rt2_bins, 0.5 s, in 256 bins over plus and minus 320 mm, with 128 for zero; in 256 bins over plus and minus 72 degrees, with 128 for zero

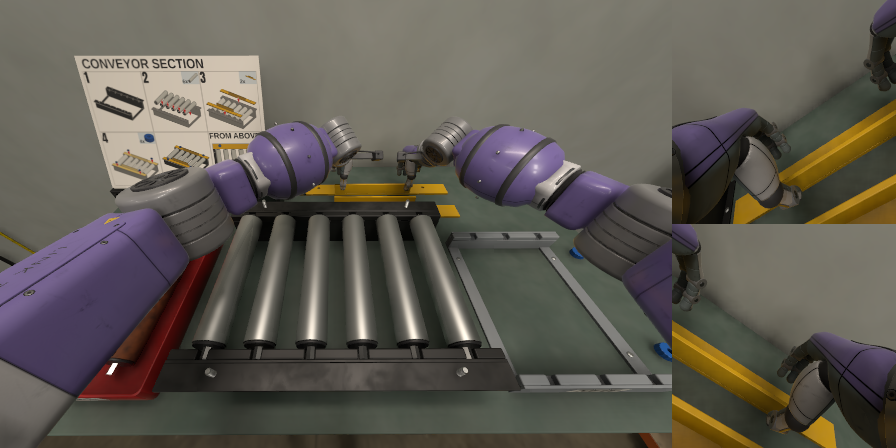R 727 -201 58, 13 0 -99, 99 1 13, 47, tips 15 16 124, 24 77 126, 6 77 126, -10 40 66. L 727 -20 61, 14 0 -99, -99 -1 -14, 46, tips 15 -16 124, 24 -77 126, 6 -77 125, -10 -40 66. Base. Head 0 47. Camera 184 0 447, 68 0 -73, 0 -100 0

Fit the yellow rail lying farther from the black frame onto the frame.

0 128 128 122 128 128 128 176 128 130 128 128 124 128 128 124 128 128 128 128 127 128 122 128 128 128 176 128 126 128 128 132 128 128 132 128 128 128 128 128 128 128 128 128
